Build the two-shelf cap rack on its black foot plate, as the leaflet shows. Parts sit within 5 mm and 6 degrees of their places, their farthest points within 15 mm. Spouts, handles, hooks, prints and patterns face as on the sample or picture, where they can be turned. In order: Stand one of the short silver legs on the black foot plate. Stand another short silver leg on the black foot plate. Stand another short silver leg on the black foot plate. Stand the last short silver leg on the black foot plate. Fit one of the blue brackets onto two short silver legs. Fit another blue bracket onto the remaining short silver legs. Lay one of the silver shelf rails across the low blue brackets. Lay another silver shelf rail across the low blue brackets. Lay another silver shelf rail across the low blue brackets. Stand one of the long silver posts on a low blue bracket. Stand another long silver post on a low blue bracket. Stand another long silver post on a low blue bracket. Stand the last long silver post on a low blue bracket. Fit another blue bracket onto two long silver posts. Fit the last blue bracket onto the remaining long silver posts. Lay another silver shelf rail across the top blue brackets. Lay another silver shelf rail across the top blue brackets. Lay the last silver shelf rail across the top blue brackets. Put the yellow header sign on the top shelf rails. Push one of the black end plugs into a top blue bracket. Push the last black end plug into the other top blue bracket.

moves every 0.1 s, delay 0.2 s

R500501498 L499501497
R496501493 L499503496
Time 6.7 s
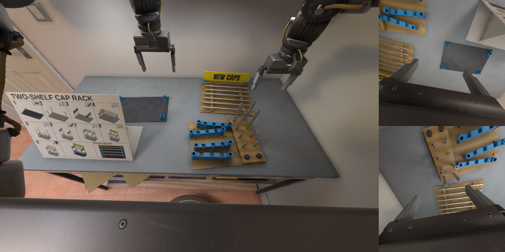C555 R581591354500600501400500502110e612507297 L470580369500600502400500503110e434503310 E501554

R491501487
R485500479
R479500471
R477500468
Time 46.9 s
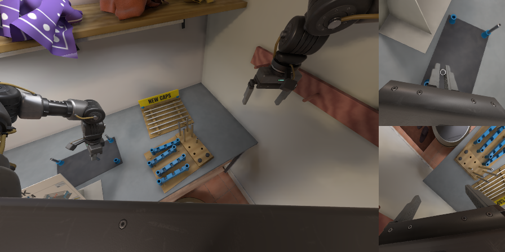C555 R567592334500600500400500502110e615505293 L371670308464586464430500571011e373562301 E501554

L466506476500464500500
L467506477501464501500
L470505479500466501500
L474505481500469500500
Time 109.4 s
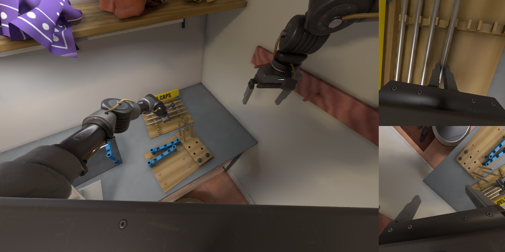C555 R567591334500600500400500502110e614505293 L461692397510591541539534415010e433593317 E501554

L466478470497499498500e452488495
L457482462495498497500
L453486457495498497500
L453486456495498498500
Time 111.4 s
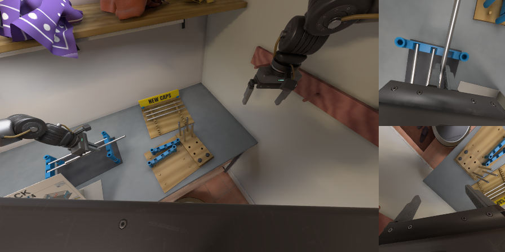C555 R567591334500600500400500502110e615505293 L377667322522596516552502415010e346565257 E501554

hold
hold
hold
hold
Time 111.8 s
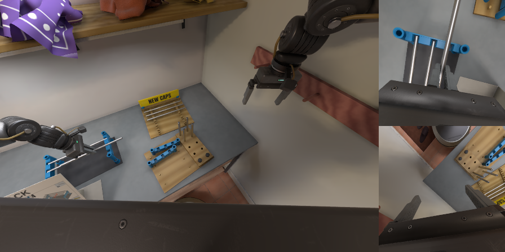C555 R567591334500600500400500502110e615505293 L373667318522597514552500415010e345565255 E501554

hold
L501501500
hold
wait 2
L491502491
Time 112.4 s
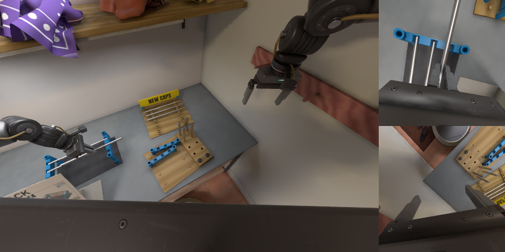C555 R567591334500600500400500502110e615505293 L373667318522597514552500415010e345565255 E501554

L482504483
L474505475
L471506473
L470508473
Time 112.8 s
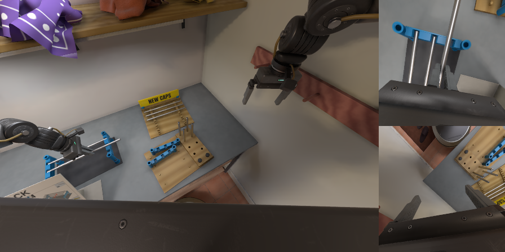C555 R567592334500600500400500502110e614505293 L369668315522597514552500415010e344564252 E501554

L475510477
L485513486500499501500
L494515493
L500514498
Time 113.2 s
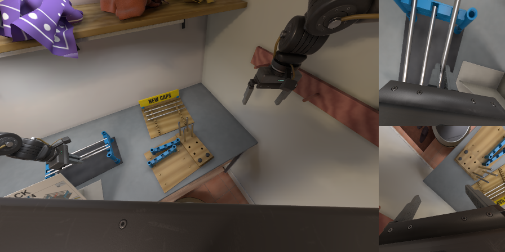C555 R567591334500600501400500502110e615505293 L359671306522596514552500415010e343563245 E501554

L501513499500501500500
L500512499
L499512498
L499505498
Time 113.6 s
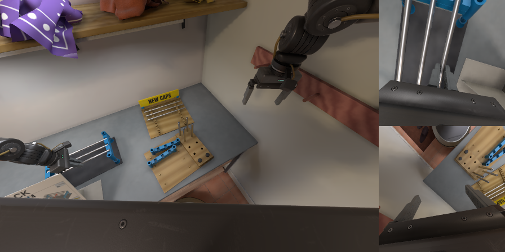C555 R567591334500600500400500502110e615505293 L356677304522597514552500415010e343565246 E501554

L500501498
hold
hold
hold
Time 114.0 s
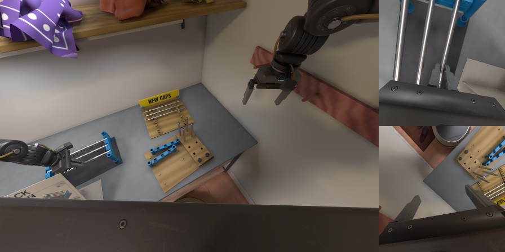C555 R567592334500600501400500502110e614505293 L356679304522597514552500415010e343566247 E501554

hold
L501502499
L501503500500500501523
hold
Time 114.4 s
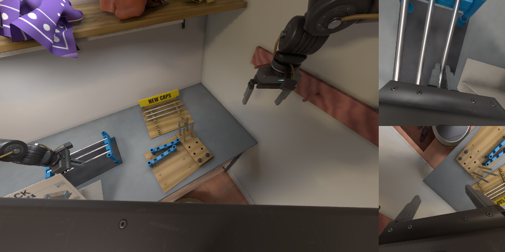C555 R567591334500600500400500502110e615505293 L356679304522596514552500415010e343566247 E501554

hold
hold
hold
L500500498500500500500
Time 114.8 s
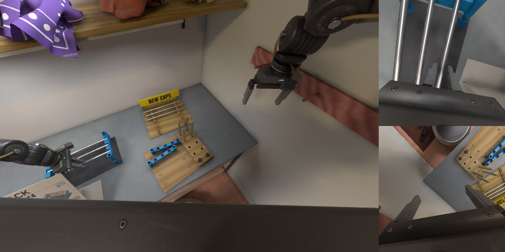C555 R567591334500600501400500502110e615505293 L356679304522597514552501415030e344566248 E501554

L501498498
L500488499
L503478500500500500504
L516473504500501499500
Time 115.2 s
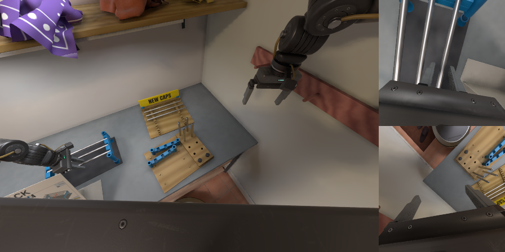C555 R567591334500600500400500502110e615505293 L356679304522597514552500415033e343566247 E501554

L533473509501502498500
L547481513501502498500
L556489516501502498500e506506530
L561493519502503497500e509509538
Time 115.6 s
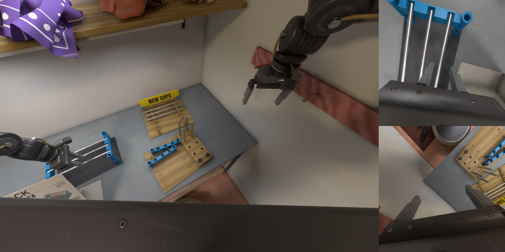C555 R567591334500600500400500502110e615505293 L363668306523596514551500414037e343562244 E501554

L561492519502503497500e511510541
L561493517501503497500e513511543
L560493517502503497500e517512547
L559493517502503496500
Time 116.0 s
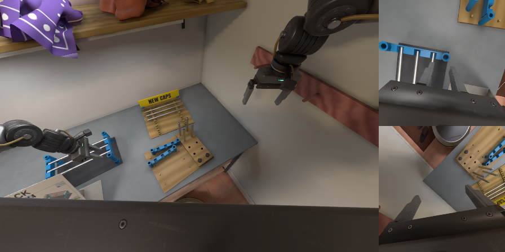C555 R567592334500600500400500502110e615505293 L385664313526595515548501413037e345564253 E501554

L561492518502502496500
L561492518501502497500
L561493518501503497500
L560493518502503497500
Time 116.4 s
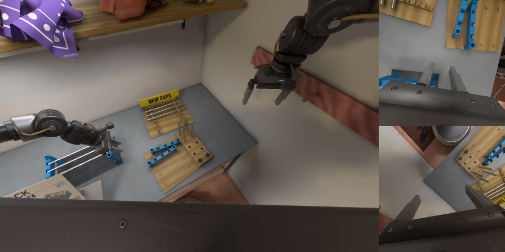C555 R567591334500600501400500502110e615505293 L410661321532593516545500411037e351568269 E501554

L560492517502503497500e537507549
L559492517502503497500e539504547
L559492517501503497500
L560492517501503497500
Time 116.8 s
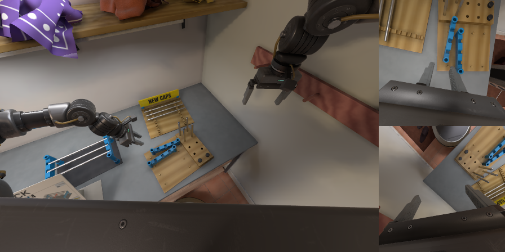C555 R567592334500600500400500502110e615505293 L437658330536592517541500409037e363572288 E501554

L560491517501502497500
L559491517502502497500
L559490517502503497500
L555493515501503497500
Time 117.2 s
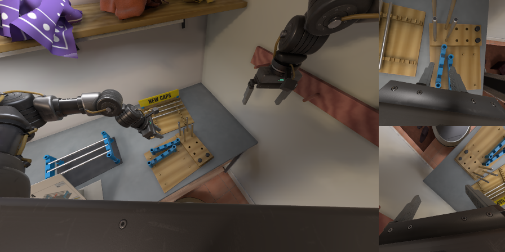C555 R567591334500600500400500502110e615505293 L466653339541590516537500407037e380574305 E501554

L548497513501502497500
L535502509
L522505505501501498500
L510504501
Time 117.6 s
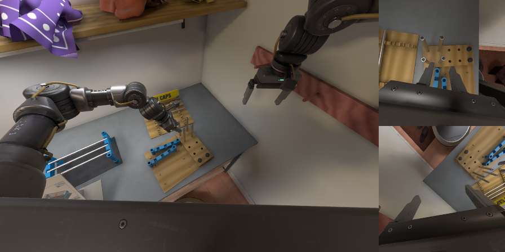C555 R567591334500600501400500502110e614505293 L487650346545588516534500406037e399575316 E501554

hold
hold
hold
L500508498e507502502
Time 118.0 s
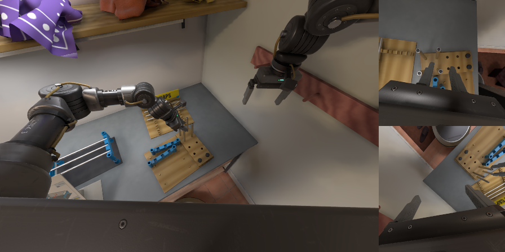C555 R567591334500600500400500502110e614505293 L495652348547587516532500405037e404577317 E501554

L500516498
L500521498
L500521498
L499518498
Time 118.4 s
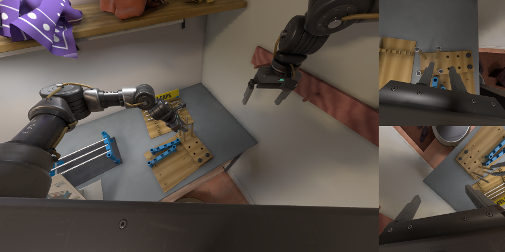C555 R567591334500600500400500502110e614505293 L495655348547587516533500405037e404578317 E501554

L500514498
hold
L500503498
hold
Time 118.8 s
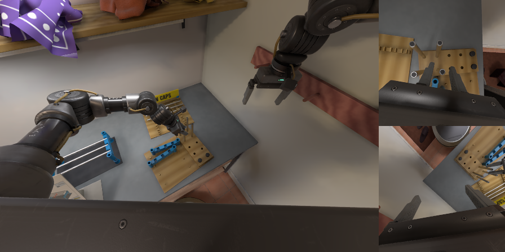C555 R567591334500600500400500502110e615505293 L495662348548586516532500405037e406583316 E501554

L499500498500499501463
hold
L501500498500500500500
hold
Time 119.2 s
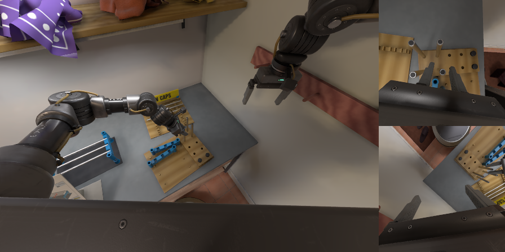C555 R567591334500600500400500502110e614505293 L495663348547587516533500405037e405583316 E501554

hold
hold
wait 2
L500490498
L499479498
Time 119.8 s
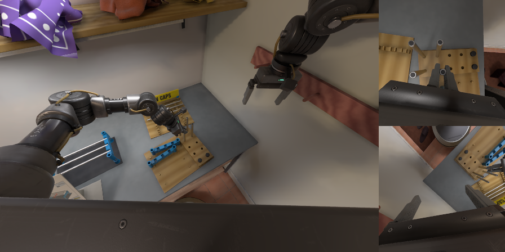C555 R567591334500600500400500502110e615505293 L495663348547587517533500406011e406583316 E501554

L496470498
L491467497500498500500
L474467494500494500500
L456472491500490500500
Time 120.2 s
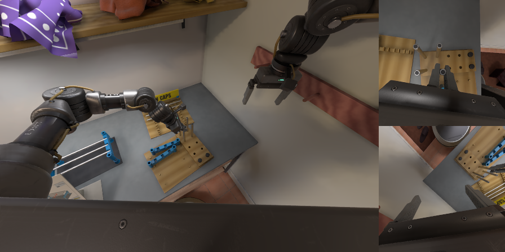C555 R567591334500600500400500502110e614505293 L494655348547587517533500406011e404578317 E501554

L444483490500487500500
L438493489500486500500
L436497488500485500500
L438497488500485500500e458492467
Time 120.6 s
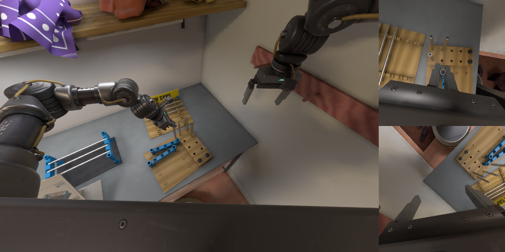C555 R567591334500600500400500502110e614505293 L478643345544587523546500411011e388571311 E501554

L438497488500485501500
L439495488500486501500
L438495488500486500500
L438495488500486500500
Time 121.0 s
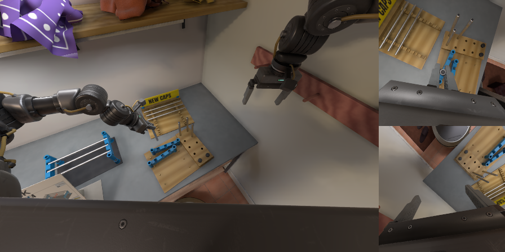C555 R567591334500600500400500502110e615505293 L455642341539586531562500422011e368568294 E501554

L438495488500485500500
L438495488500485500500
L438495488500486500500
L438495488500486500500
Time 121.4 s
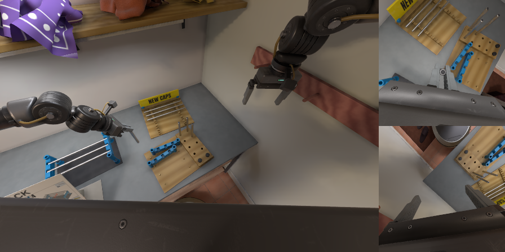C555 R567591334500600500400500502110e615505293 L424639336530587540579500439011e352564272 E501554

L437495487500485501500
L437495488500485501500
L438496488500486500500
L437496487500486500500
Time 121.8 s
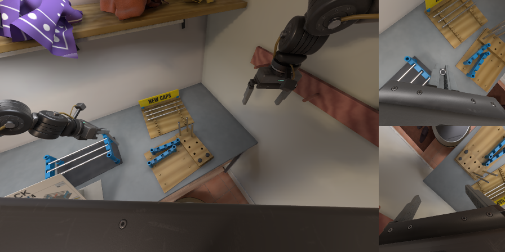C555 R567592334500600500400500502110e615505293 L400637332523587545589500455011e343560250 E501554

L437496487500485500500
L438496488500485500500
L438496487500485501500e499500490
Re492505508 L438496487500486501500e500503493
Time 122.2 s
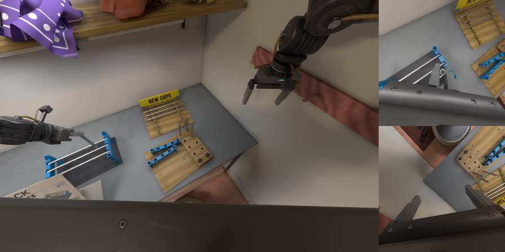C555 R567591334500600500400500502110e615505293 L370635326511587549598500478011e341555233 E501554

L438496487500486500500
L438496487500485500500
L442497487500486501500
L450497489500488501500
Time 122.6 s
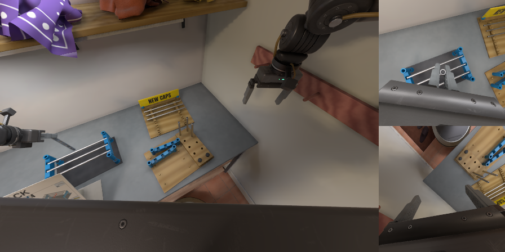C555 R567591334500600501400500502110e615505293 L342632321501587550600500500011e342553223 E501554

L463498492500491501500
L477499495500494501500
L489500497
L497500498
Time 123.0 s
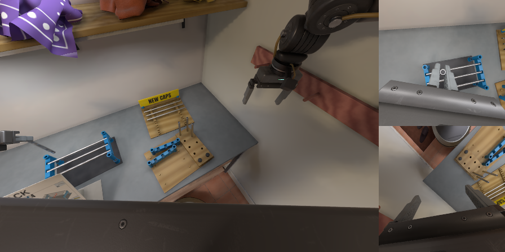C555 R567591334500600500400500502110e615505293 L321631317491587549598500517011e342552221 E501554

hold
hold
L489503496
L477506493501500499500
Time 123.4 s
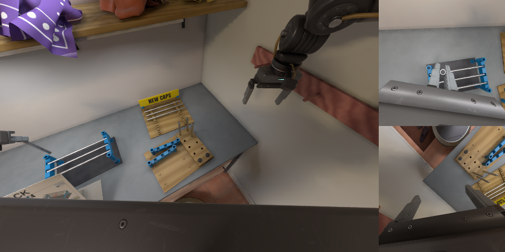C555 R567591334500600500400500502110e615505293 L318631316490587548598501520011e342552222 E501554

L473511492
L476514493
L486516495
L496517497
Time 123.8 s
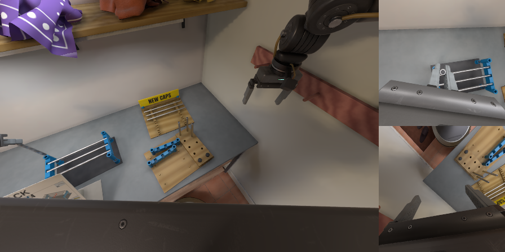C555 R567591334500600500400500502110e615505293 L309634314491587549598499520011e342552223 E501554

L501516499
L501516499
L499518499
L498519499
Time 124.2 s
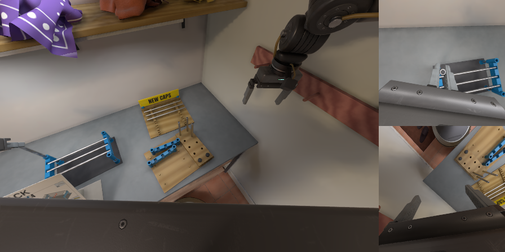C555 R567591334500600501400500502110e614505293 L306640314490586549598500520011e341553226 E501554

L498511499
L499503499
hold
hold
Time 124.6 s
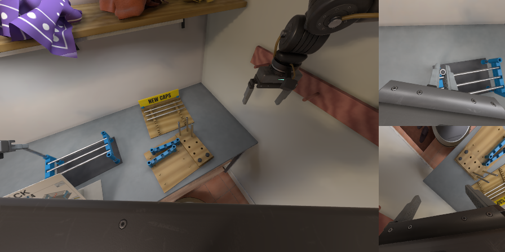C555 R567591334500600501400500502110e614505293 L306643314491586549598499520011e341554228 E501554

hold
L501501499500500500500
hold
hold
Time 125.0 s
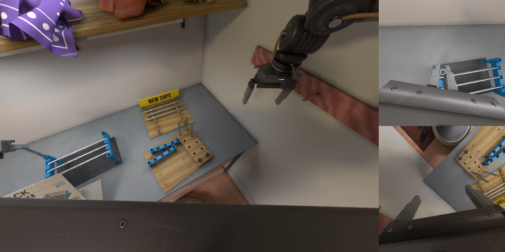C555 R567591334500600501400500502110e614505293 L306643314491586549598499520011e341554227 E501554

hold
L500501498500500500523
hold
hold
hold
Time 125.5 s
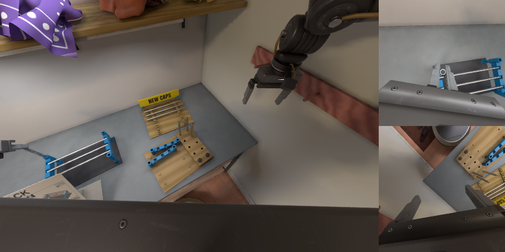C555 R567591334500600500400500502110e615505293 L307643314491587549598499520011e341554227 E501554

hold
hold
L500496499
L500485499
L506475500500500500503
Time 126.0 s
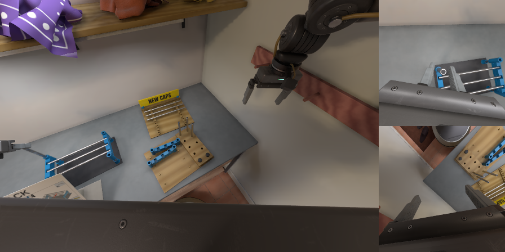C555 R567591334500600500400500502110e615505293 L307643314491587549598499520034e342554227 E501554

L521472503500502500500
L538476507501504500500
L552489510502506501500
L560501512502507500500
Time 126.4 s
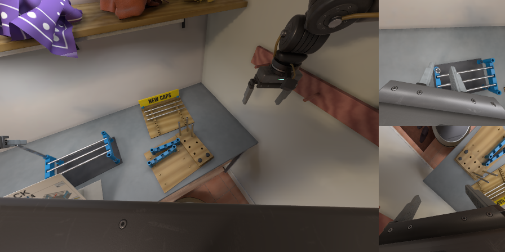C555 R567591334500600500400500502110e615505293 L310634315491587549598499519037e342552223 E501554

L563507513501507500500
L562508513501506500500
L562507513502507500500
L563507513502507499500
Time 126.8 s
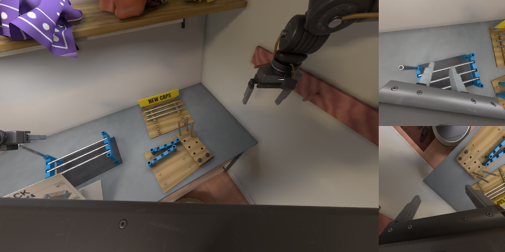C555 R567591334500600500400500502110e614505293 L331632319495585552599500511037e342551222 E501554

L563507512502507499500
L564507512502507500500
L563508513502507500500
L563508513502507499500
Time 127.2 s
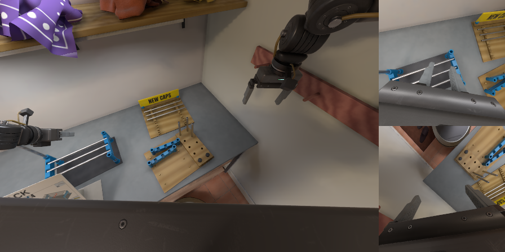C555 R567591334500600500400500502110e615505293 L358635326500584554600500501037e341553230 E501554

L562508512501507499500e509520556
L562507512501507500500e514520561
L563506513502507500500e519519564
L563508512502506500500
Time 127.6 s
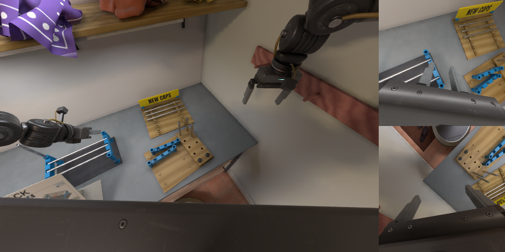C555 R567591334500600500400500502110e615505293 L386638332506583556600499491037e343560246 E501554

L562507513502506500500
L564507512501507499500
L564507512501507499500
L564507512502507500500
